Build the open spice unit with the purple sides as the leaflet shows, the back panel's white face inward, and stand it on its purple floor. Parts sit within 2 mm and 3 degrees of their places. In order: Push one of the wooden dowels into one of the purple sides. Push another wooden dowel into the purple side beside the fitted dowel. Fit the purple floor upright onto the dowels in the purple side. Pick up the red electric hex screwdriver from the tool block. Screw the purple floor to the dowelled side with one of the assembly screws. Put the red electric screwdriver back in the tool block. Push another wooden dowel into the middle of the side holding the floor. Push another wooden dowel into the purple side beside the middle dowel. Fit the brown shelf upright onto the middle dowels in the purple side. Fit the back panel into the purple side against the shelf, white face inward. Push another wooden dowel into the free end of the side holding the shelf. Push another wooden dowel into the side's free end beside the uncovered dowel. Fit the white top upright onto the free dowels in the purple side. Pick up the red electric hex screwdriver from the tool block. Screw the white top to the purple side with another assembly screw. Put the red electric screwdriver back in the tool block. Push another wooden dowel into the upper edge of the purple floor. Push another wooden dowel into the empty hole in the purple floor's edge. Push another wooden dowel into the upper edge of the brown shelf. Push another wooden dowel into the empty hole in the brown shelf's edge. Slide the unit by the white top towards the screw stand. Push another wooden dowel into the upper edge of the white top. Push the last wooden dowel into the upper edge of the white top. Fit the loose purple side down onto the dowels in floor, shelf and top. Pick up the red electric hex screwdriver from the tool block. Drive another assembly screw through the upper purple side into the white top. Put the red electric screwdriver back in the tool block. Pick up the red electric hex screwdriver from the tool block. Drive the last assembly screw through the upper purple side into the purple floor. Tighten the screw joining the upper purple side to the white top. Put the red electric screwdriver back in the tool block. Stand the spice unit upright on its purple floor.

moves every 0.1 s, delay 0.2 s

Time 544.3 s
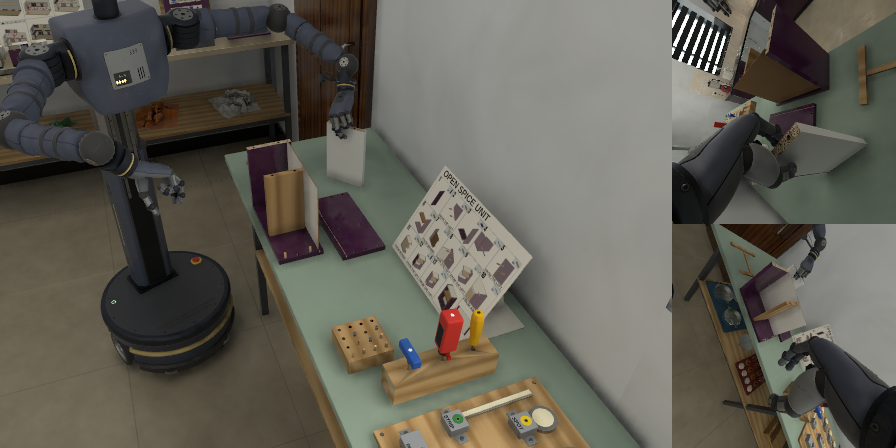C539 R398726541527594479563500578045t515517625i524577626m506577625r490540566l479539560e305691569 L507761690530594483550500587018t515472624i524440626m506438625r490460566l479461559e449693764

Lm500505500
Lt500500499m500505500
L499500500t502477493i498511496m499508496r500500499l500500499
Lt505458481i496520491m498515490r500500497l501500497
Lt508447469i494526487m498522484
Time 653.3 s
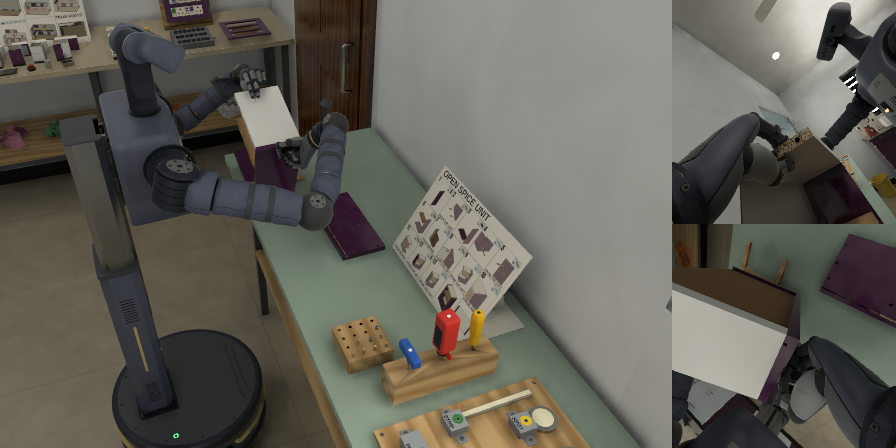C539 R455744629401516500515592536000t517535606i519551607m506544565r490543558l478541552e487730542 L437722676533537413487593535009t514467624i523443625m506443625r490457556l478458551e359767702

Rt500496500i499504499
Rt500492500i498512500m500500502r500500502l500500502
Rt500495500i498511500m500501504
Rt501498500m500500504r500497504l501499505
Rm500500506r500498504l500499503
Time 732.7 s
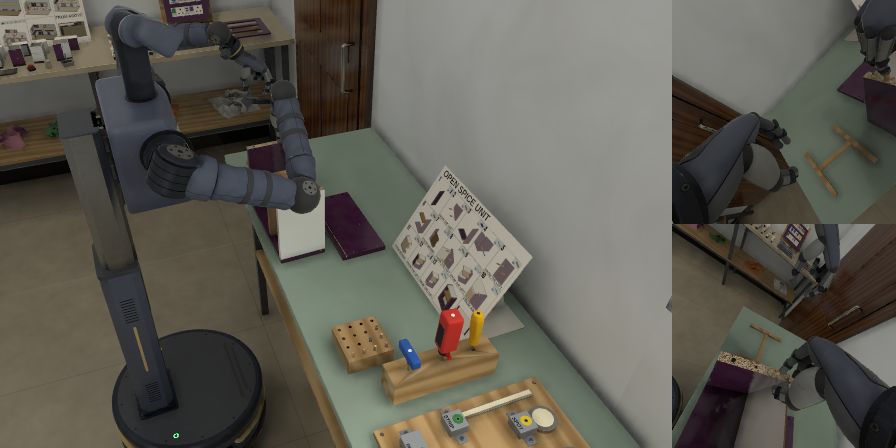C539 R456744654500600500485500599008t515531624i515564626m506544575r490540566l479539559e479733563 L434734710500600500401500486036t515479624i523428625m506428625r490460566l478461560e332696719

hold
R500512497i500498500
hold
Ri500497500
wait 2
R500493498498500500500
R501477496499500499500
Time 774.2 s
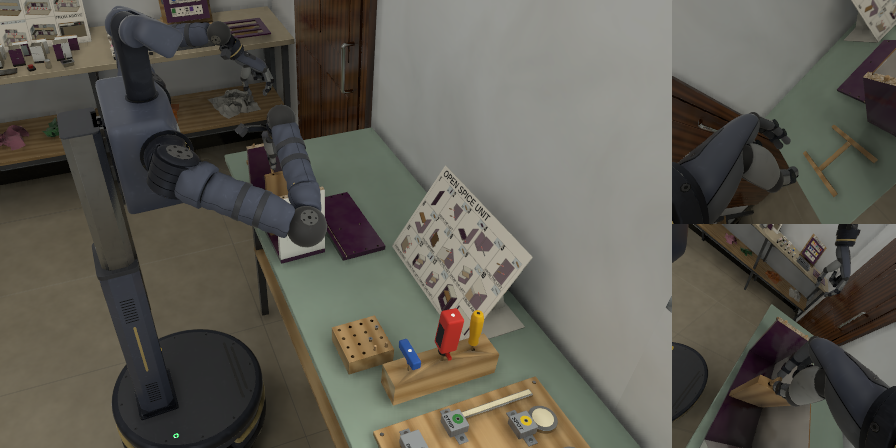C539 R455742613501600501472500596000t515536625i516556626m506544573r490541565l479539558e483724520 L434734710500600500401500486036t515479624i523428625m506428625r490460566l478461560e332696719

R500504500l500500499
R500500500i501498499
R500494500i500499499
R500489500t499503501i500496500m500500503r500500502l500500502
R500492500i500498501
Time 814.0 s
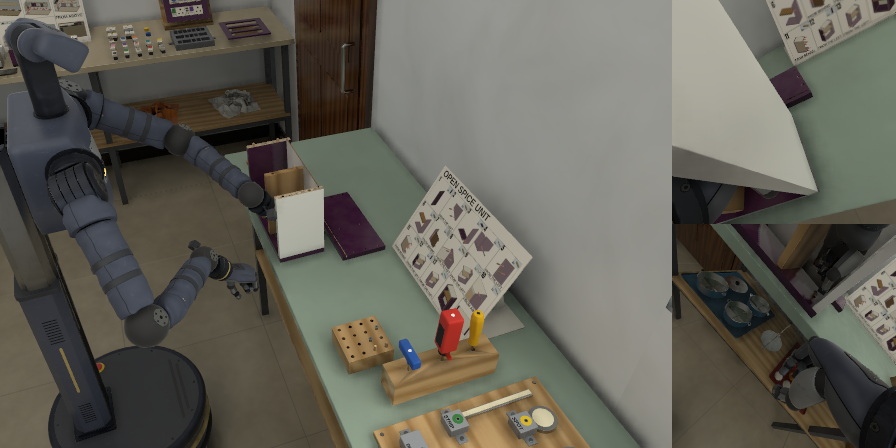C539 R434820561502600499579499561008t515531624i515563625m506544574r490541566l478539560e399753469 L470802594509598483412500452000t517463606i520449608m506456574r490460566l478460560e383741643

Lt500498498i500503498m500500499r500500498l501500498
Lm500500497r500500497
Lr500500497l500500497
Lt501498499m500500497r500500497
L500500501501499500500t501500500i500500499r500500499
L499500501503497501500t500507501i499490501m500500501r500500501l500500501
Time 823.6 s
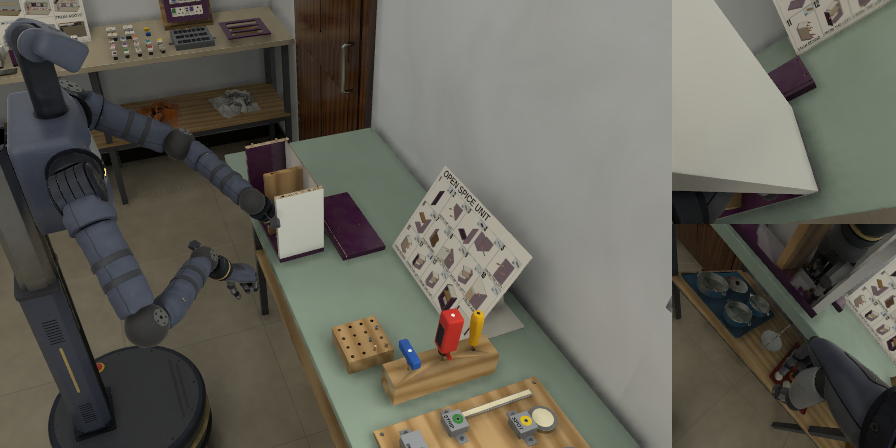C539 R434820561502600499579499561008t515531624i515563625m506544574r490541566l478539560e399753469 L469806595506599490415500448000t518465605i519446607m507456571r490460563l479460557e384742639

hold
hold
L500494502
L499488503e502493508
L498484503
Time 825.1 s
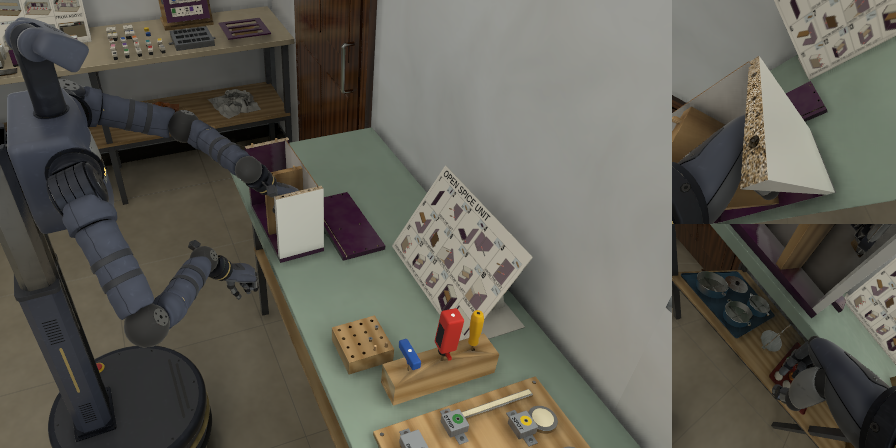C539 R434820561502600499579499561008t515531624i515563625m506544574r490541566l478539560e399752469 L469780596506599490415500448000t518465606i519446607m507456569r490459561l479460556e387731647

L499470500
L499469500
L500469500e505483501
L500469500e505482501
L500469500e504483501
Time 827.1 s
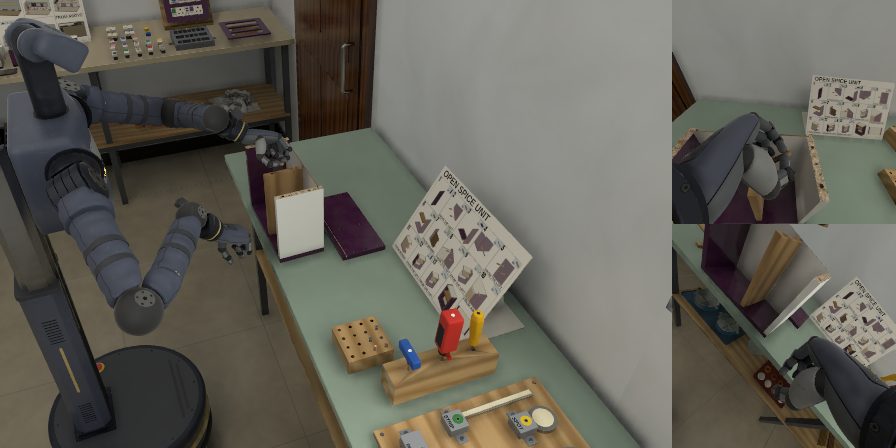C539 R435773550502600499578499562008t515531624i515563625m506544574r490541566l478539560e404724454 L463738604549572450424506435000t518465606i519446607m507456569r490459561l479460556e372735670

R517461512500495501500 L494507509486497488500e473525505
R519465516500494501500 L494510508486496488500e471527502
R521467518500493501500 L494510508486496488500e471529497
R521467519500493501500 L494510508486496488500e471530493
R521468519500493500500 L494510507486496488500e470530489
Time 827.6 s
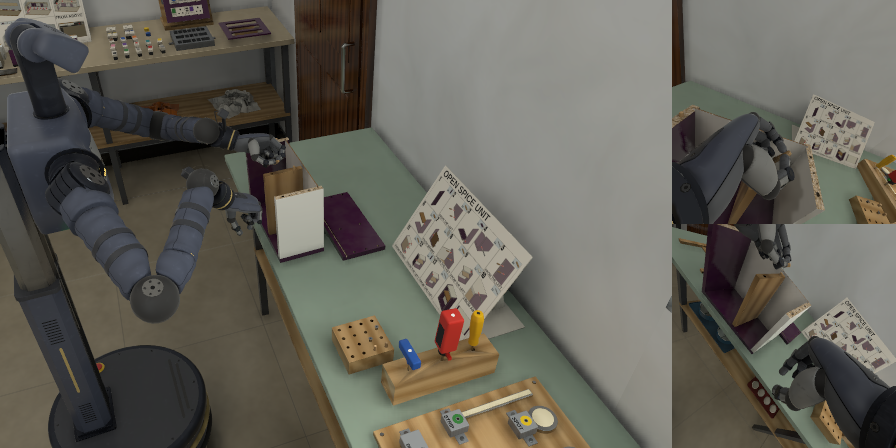C539 R443751555502600499572499569008t515531624i515563625m506544574r490541566l478539560e413721460 L460739608565545439430504428000t518465606i519446607m507456569r490459561l479460556e358748673

R521469520500493500500 L494510507486496488500e470530484
R520472521500493500500 L494510506487496489500e472528481
R519479523501495500500 L496507504492498493500e483518486
R517487525501496500500
R515497525
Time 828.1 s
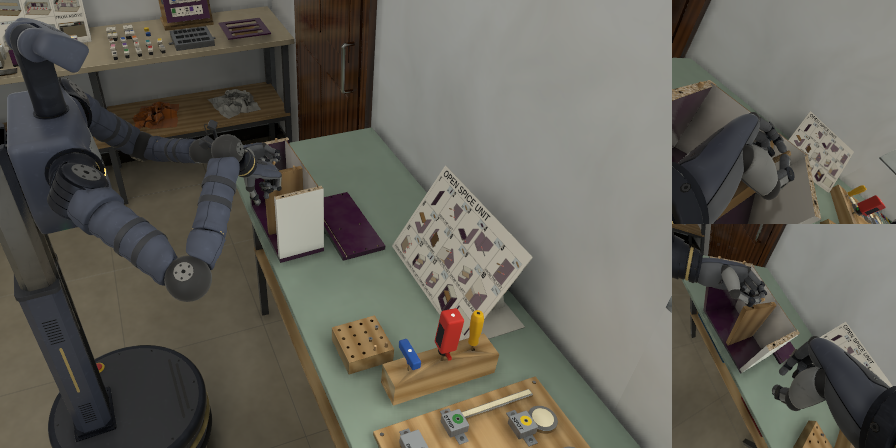C539 R454734565500600499562500578008t515531624i515563625m506544574r490541566l478539560e426722476 L457743612576513437436500423000t518465606i519446607m507456569r490459561l479460556e343763666

R513503525500499500500
R510506524
R509507523
R508509522
R508509520
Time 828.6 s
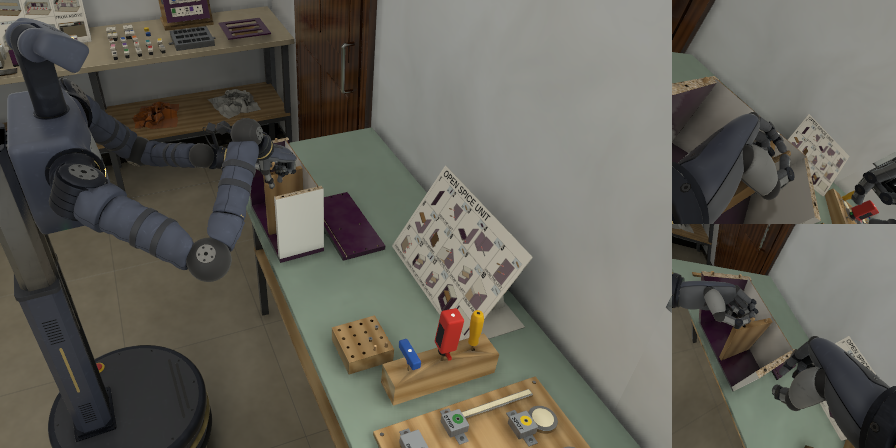C539 R461732579500600500559500581008t515531624i515563625m506544574r490541566l478539560e433722490 L457744612577510437436500423000t518465606i519446607m507456569r490459561l479460556e341765665

R505505513
hold
hold
hold
R500500499
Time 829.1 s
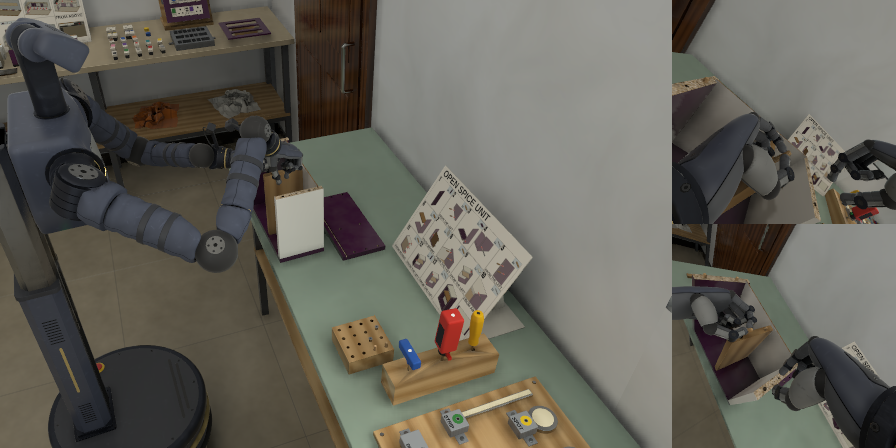C539 R464736587500600500559500581008t515531624i515563625m506544574r490541566l478539560e435724498 L457744612577510437436500423000t518465606i519446607m507456569r490459561l479460556e341765665

hold
hold
hold
hold
hold
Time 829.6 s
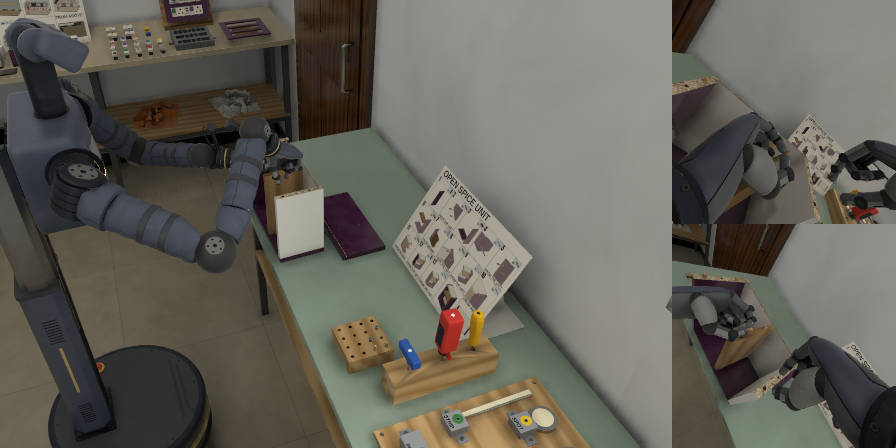C539 R464736587500600500559500581008t515531624i515563625m506544574r490541566l478539560e435724497 L457743612577510437436500423000t518465606i519446607m507456569r490459561l479460556e341765665

R504503492504500498500 L500500500497502497500
R509507484509501497500 L500500501495505494500
R511509480511501496500 L499500500494507493500
R510508480511501496500 L499499499494507492500
R510508481511500496500 L500499500493506492500
R510509483510500496500 L501500501493506493500
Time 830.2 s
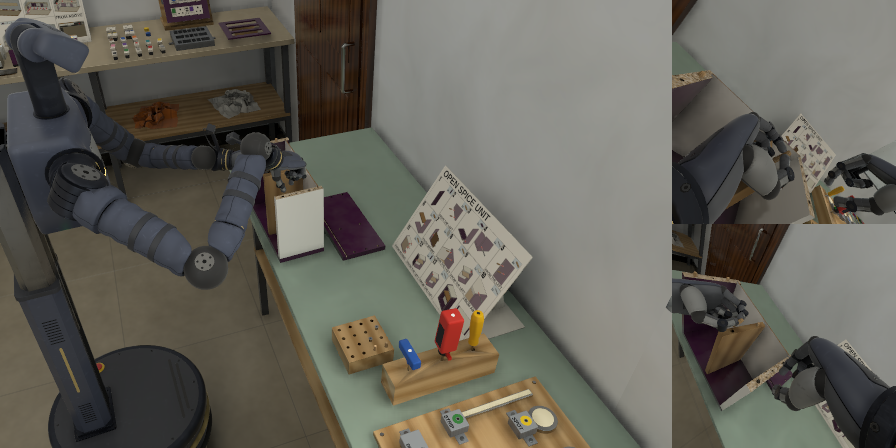C539 R468739581505599513560487579008t515531624i515563625m506544574r490541566l478539560e431727488 L457743612572499431431500428000t518465606i519446607m507456569r490459561l479460556e339767664

R510512485509501497500 L500501501493507493500
R509514487508501497500 L500501500493507492500
R508516491506500498500 L500502500494506492500
R506517496504500499500 L500502500494506493500
R505518500 L500502501493506493500
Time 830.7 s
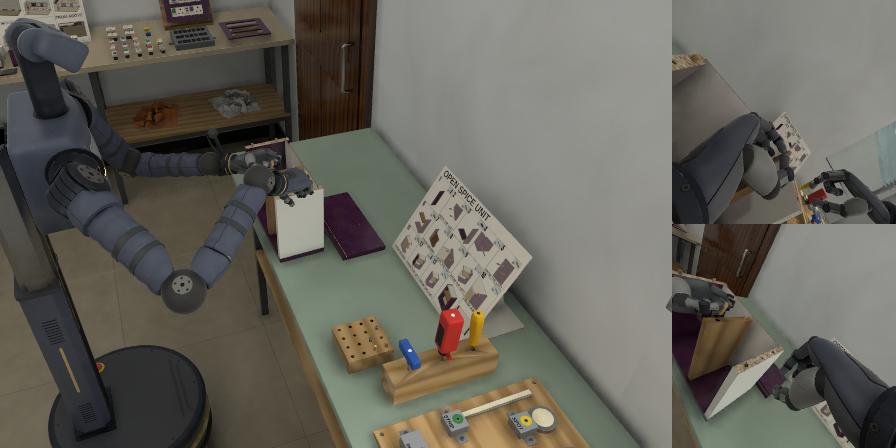C539 R474744573511595529559470575008t515531624i515563625m506544574r490541566l478539560e421732474 L456742612562480424423502437000t518465606i519446607m507456569r490459561l479460556e335772657

R505519502501500499500 L501503501493506493500
R504519503 L501503500494505494500
R503518503 L500503500496504495500
R503518503 L500503500497504496500
R503517503 L500504499497503497500e503500497
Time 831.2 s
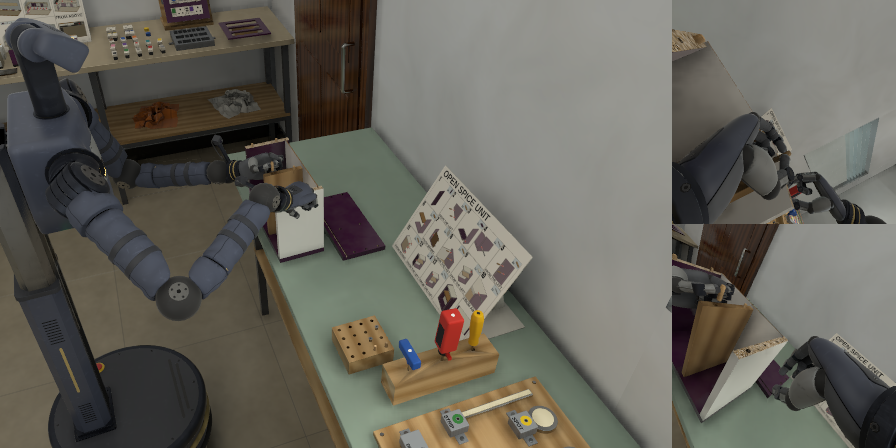C539 R477754574512594532559467574008t515531624i515563625m506544574r490541566l478539560e418736473 L456743612550464421417506445000t518465606i519446607m507456569r490459561l479460556e335776648

R502511502 L501503499498502498500
L501501499
hold
hold
hold
hold
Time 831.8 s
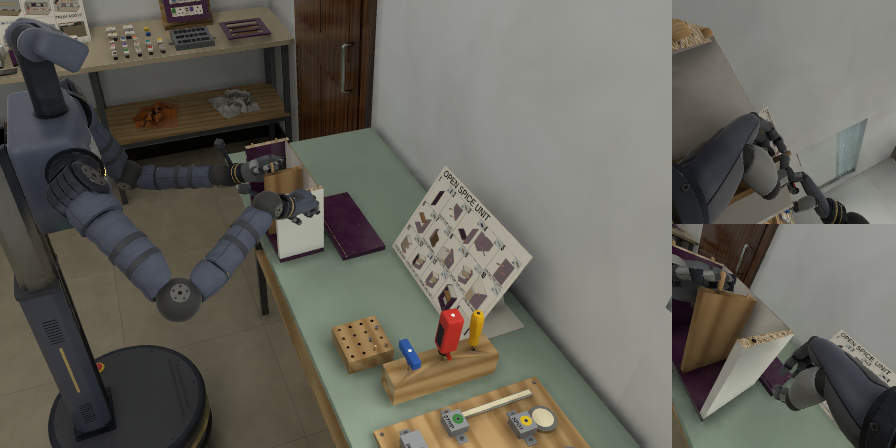C539 R477760575512594532559467574008t515531624i515563625m506544574r490541566l478539560e417738475 L456744612546460420415507448000t518465606i519446607m507456569r490459561l479460556e336776646

hold
R500500499
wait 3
L500499498501500502500
L500500498503500504500
L499500498503500504500
L499501499502500504500
L499502499
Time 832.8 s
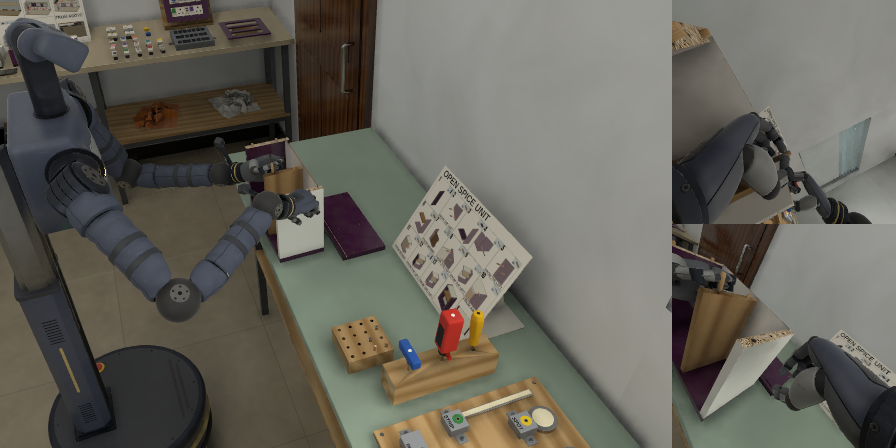C539 R478760575512594532559467574008t515531624i515563625m506544574r490541566l478539560e417738474 L456744612547463420415506448000t518465606i519446607m507456569r490459561l479460556e336775649

L500502500
L500502500
hold
hold
hold
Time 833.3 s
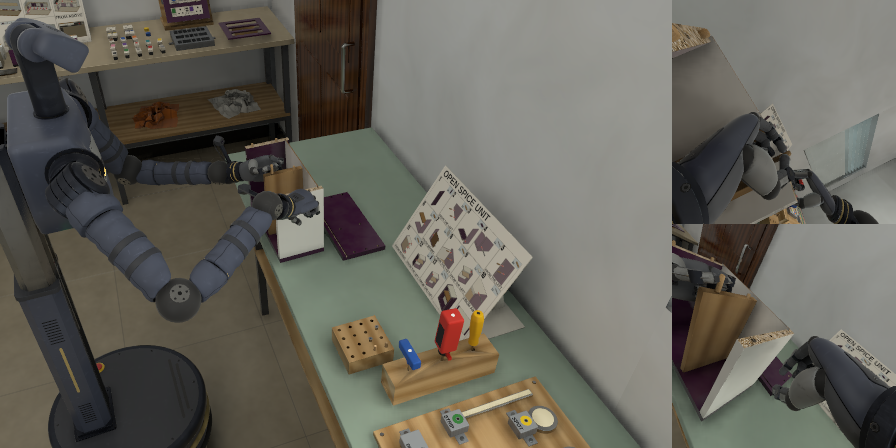C539 R478760575512594532559467574008t515531624i515563625m506544574r490541566l478539560e417738474 L456745612548466419415504448000t518465606i519446607m507456569r490459561l479460556e335774651

L500500501
L499500502
L499500502501500500500
hold
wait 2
L500503500
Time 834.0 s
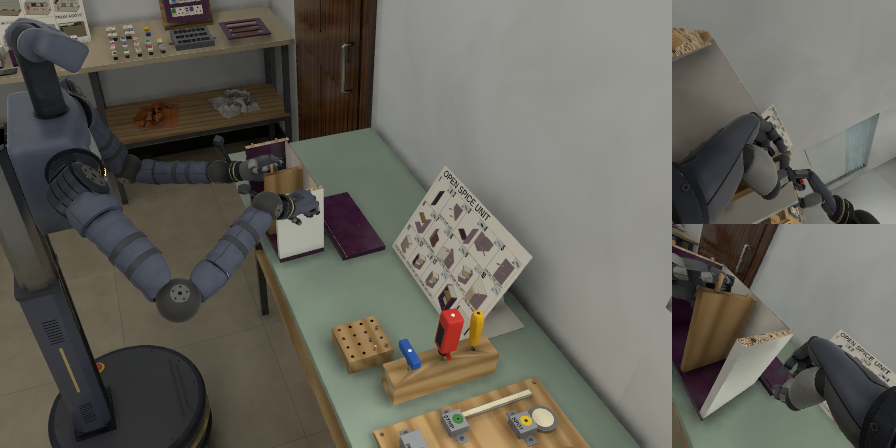C539 R478760575512594532559467574008t515531624i515563625m506544574r490541566l478539560e417738474 L455746612548467419415504448000t518465606i519446607m507456569r490459561l479460556e335774652

L500505500
L500504500
hold
hold
hold
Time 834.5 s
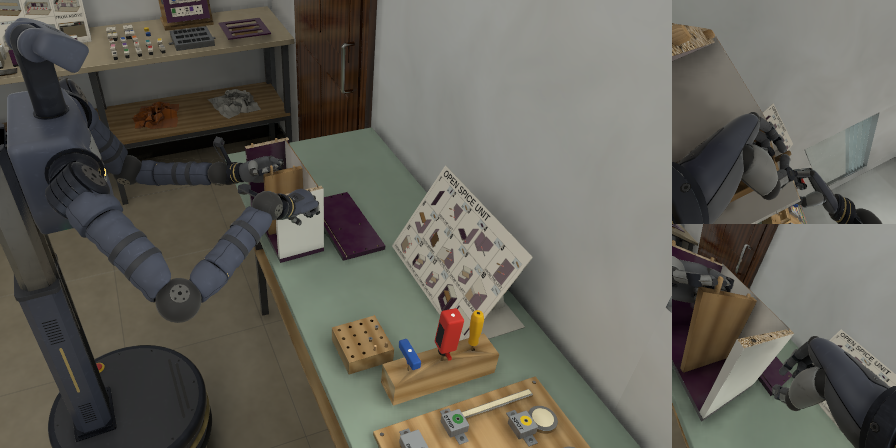C539 R478760575512594532559467574008t515531624i515563625m506544574r490541566l478539560e417738474 L455747612548467419415504448000t518465606i519446607m507456569r490459561l479460556e335774651

hold
L500502500
L500503500
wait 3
L500499500i500501500
Lt500501500i500501500
L500498500t500502500i500498500
L500497500t500503500i500497500
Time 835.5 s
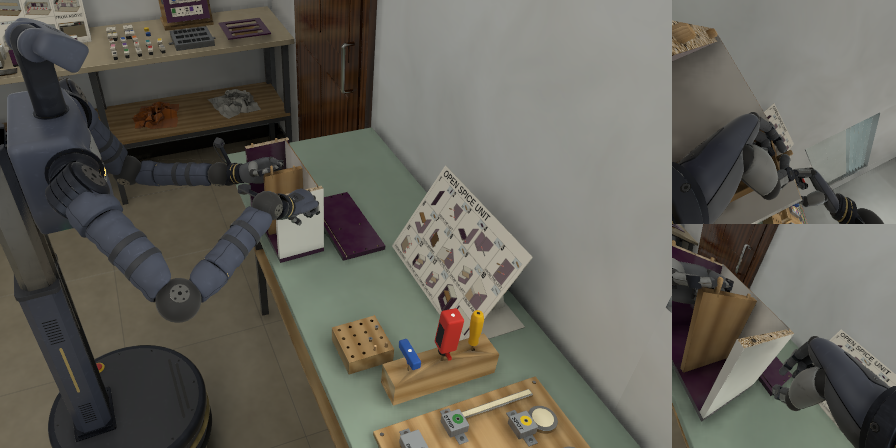C539 R478760575512594532559467574008t515531624i515563625m506544574r490541566l478539560e417738474 L455748612548467419415504448000t518465606i519446607m507456569r490459561l479460556e334775651

Lt500504500i499495500
L500498500t500508501i499490500m500500502r500500502l500500501
Lt500504500i499491500m500501503l500500502
L500498500m500501503r500501503
L500496500m499500504r500500502l500500502
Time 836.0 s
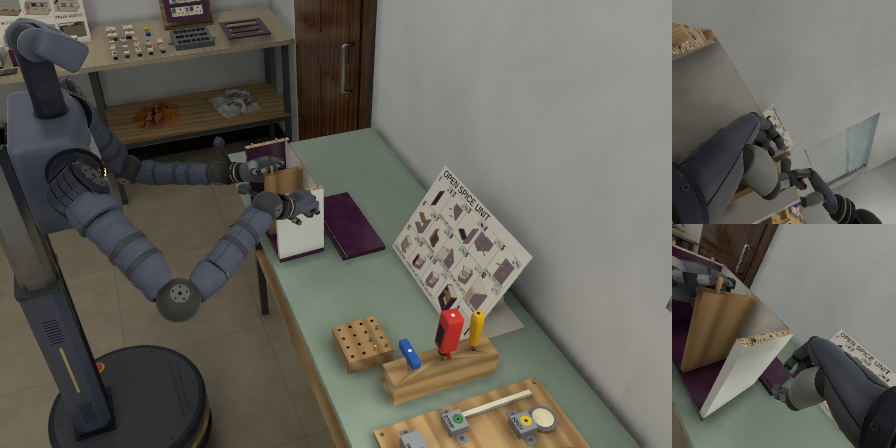C539 R478760575512594532559467574008t515531624i515563625m506544574r490541566l478539560e417738474 L456747612548467419415504448006t518470606i518441608m507456569r490459561l479460556e335774652

L500492500r500500502l500500502
L499489500r500500502
L499486500
L500484500
L500484500
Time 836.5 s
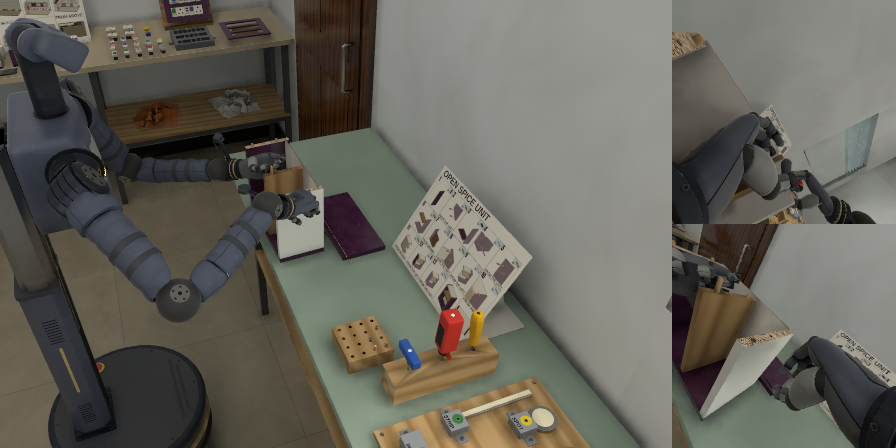C539 R478760575512594532559467574008t515531624i515563625m506544574r490541566l478539560e417738474 L455744612548467419415504448011t518471606i518434608m506457574r491460565l478461559e335773653

L500490500
hold
hold
R494484491497494500500 L493490515
R488467482493487500500 L485481531
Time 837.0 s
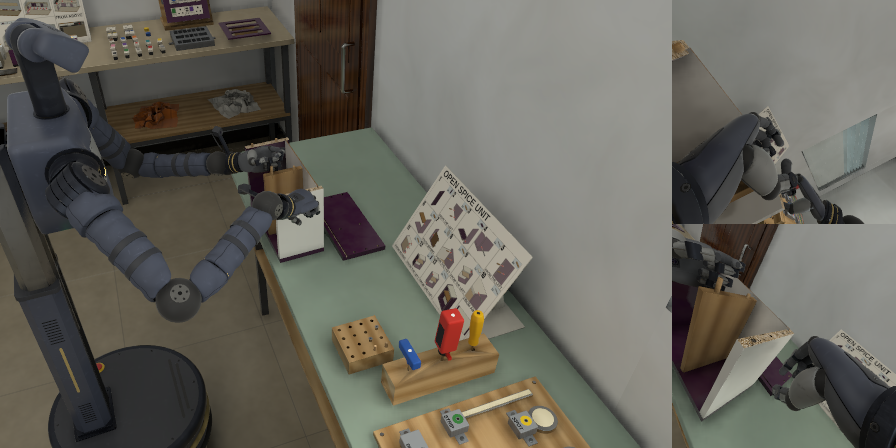C539 R478760575512594532559467574008t515531624i515563625m506544574r490541566l478539560e417738474 L456738612548467419415504448011t518471606i518434608m506457574r491460566l478460559e337772656

R485459479492485500500 L478484542
R484461483492484501500 L474493546
R484466493491484501500 L473497548
R485471506491484501500 L474498547
R485479524492485501500 L475500550
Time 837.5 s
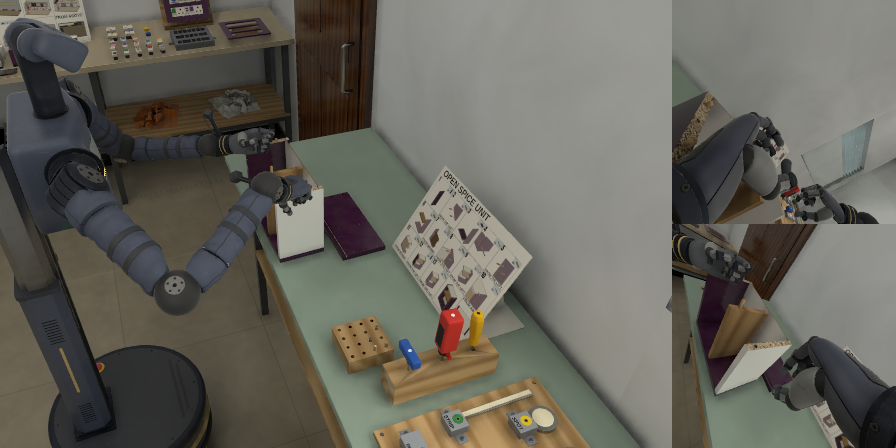C539 R471743566505597522540477589008t515531624i515563625m506544574r490541566l479539560e419728470 L445732630548467419415504448011t518471606i518434608m506457574r491460566l478460559e328766670

R485486541493487501500 L474501552
R485491550494489500500 L473501555
R486494552494490500500 L474499549
R486496550495491500500 L484498527
R487496547496491500500e516491548 L495499507
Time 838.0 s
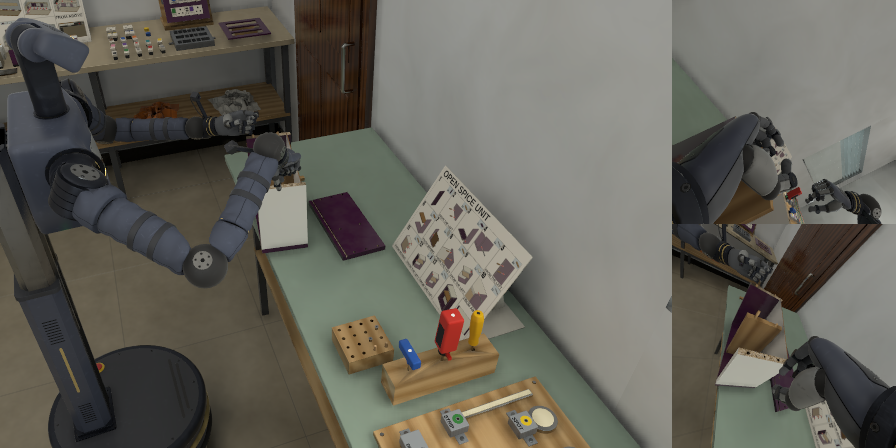C539 R463735580501599511518489598008t515531624i515563625m506544574r490541566l479539560e431725487 L433731654548467419415504448011t518471606i518434608m506457574r491460566l478460559e310756683

R488497547496491500500e513489548
R489499545496491500500
R491507531497494500500
R495514515
R499512503500499500500
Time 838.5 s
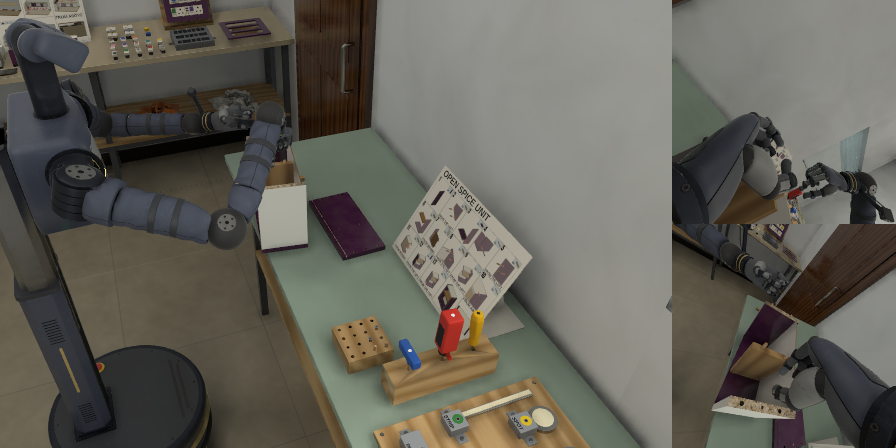C539 R456734608499600501499499600008t515531624i515563625m506544574r490541566l479539560e439720513 L428731661548467419415504448011t518471606i518434608m506457574r491460566l478460559e306753685

hold
hold
hold
R499500501
hold
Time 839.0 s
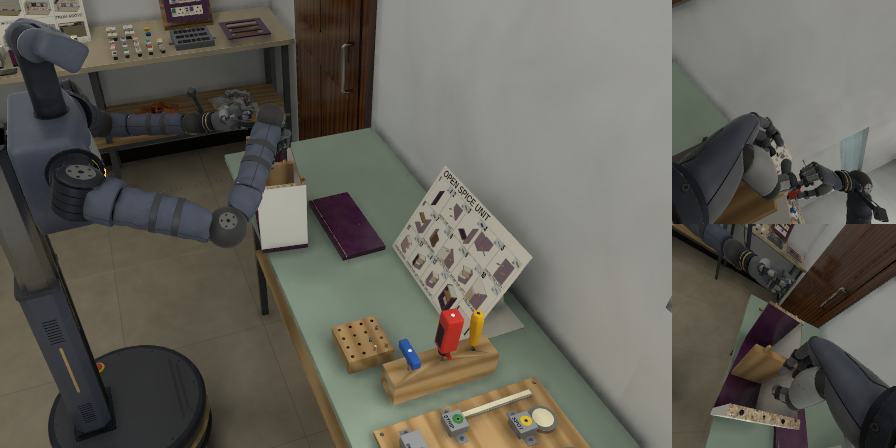C539 R455737609499600500498500600008t515531624i515563625m506544574r490541566l479539560e438722516 L428730660548467419415504448011t518471606i518434608m506457574r491460566l478460559e306753685

L500499499
hold
hold
hold
hold
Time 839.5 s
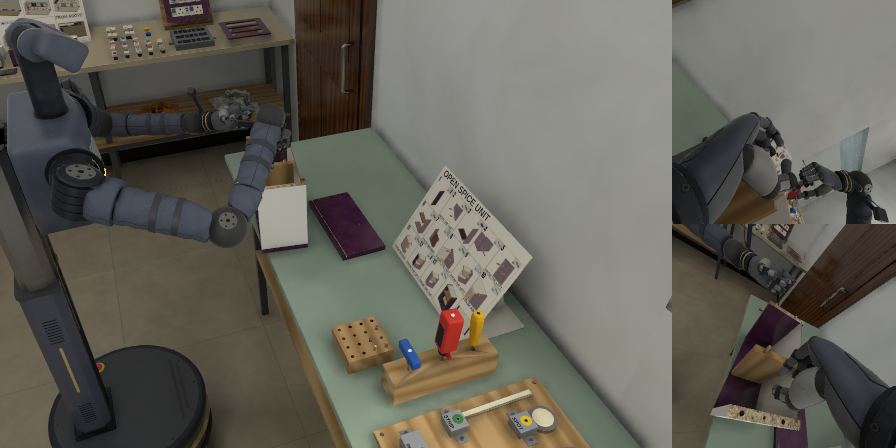C539 R455737609499600501498499600008t515531624i515563625m506544574r490541566l479539560e438722516 L428730661548467419415504448011t518471606i518434608m506457574r491460566l478460559e306753685

hold
R494501506500503500500
R489502514500505499500
R486502518500506499500
R485501518500506500500
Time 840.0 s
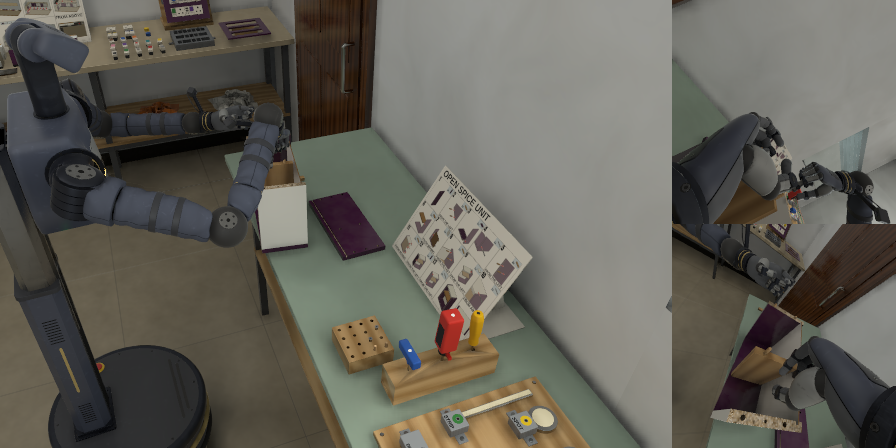C539 R453738611499600500501500600008t515531624i515563625m506544574r490541566l479539560e438722517 L428730660548467419415504448011t518471606i518434608m506457574r491460566l478460559e306753685

R485501517500505500500
R487501515500505500500
R492501509
hold
R500500500500501500500
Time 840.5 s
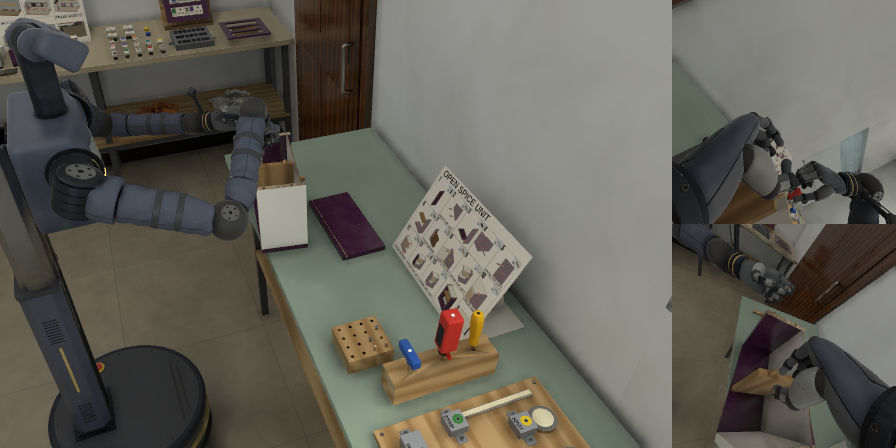C539 R446739620500600500511500599008t515531624i515563625m506544574r490541566l479539560e438723523 L428730661548467419415504448011t518471606i518434608m506457574r491460566l478460559e306753685

hold
hold
hold
R500505500
R500511500
R500514499
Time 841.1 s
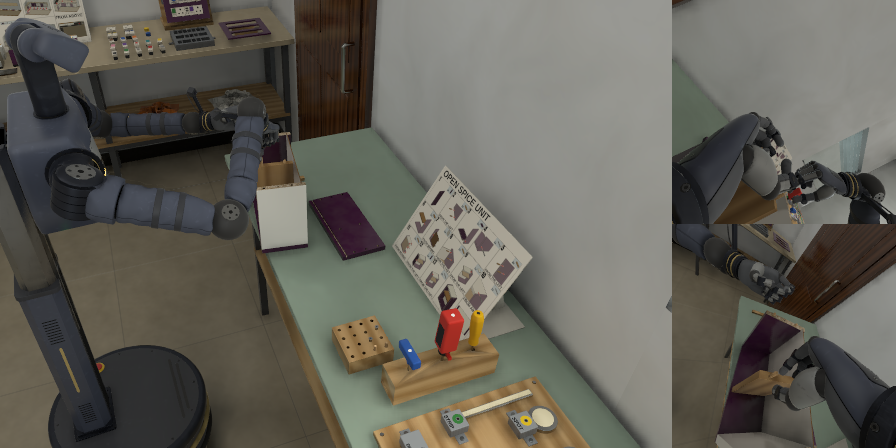C539 R446739620500600500512500599008t515531624i515563625m506544574r490541566l479539560e438723524 L428730661548467419415504448011t518471606i518434608m506457574r491460566l478460559e306753685

R500513499499500500500
R499514499
R499516499498499501500
R499518498i500501500
R499518497497500502500
